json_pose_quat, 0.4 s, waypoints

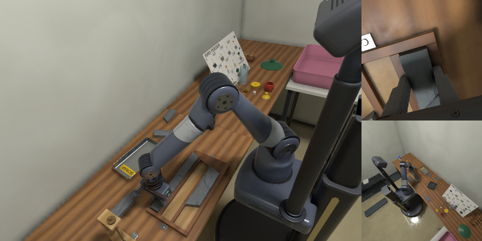R 390 362 34, 0 -1 -100, 100 0 0, 36. Base. Camera -21 684 866, 47 -60 -64, -83 -55 -10
{"arm": {"position": [0.390, 0.362, 0.034], "rotation": [0.002, 0.707, 0.707, -0.002], "gripper": 0.036}, "base": [0.000, 0.000, 0.000]}

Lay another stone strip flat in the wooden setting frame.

{"arm": {"position": [0.390, 0.361, 0.034], "rotation": [0.002, 0.707, 0.707, -0.003], "gripper": 0.051}}
